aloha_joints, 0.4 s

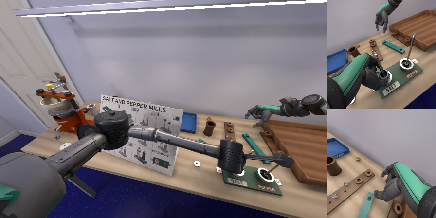R joints 87 50 -94 52 127 -50 -22, 641 -338 89, -10 36 -93, 97 26 -1, 31, tips 15 15 124, 15 79 125, 6 43 74, -10 40 66, -22 39 59. L joints 75 6 -93 102 32 -69 103, 387 -212 72, -8 -40 -92, -99 17 1, 18, tips 15 -24 125, 15 -69 126, 6 -44 64, -10 -43 57, -21 -42 52. Torso joints 286. Base. Camera 124 19 505, 77 19 -61, 22 -98 -2
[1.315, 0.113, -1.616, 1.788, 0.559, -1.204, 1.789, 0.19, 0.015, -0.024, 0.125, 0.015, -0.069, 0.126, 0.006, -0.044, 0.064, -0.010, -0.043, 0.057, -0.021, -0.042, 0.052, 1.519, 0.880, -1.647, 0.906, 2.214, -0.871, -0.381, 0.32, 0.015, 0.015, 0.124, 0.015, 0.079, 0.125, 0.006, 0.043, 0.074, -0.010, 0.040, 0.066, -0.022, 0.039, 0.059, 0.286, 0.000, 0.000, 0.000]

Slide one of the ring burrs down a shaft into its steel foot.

[1.307, 0.113, -1.622, 1.784, 0.547, -1.199, 1.793, 0.03, 0.017, -0.032, 0.123, 0.016, -0.061, 0.123, 0.006, -0.044, 0.064, -0.010, -0.042, 0.057, -0.022, -0.042, 0.051, 1.519, 0.880, -1.647, 0.906, 2.214, -0.871, -0.381, 0.32, 0.015, 0.015, 0.124, 0.015, 0.079, 0.125, 0.006, 0.043, 0.074, -0.010, 0.040, 0.066, -0.021, 0.039, 0.059, 0.286, 0.000, 0.000, 0.000]
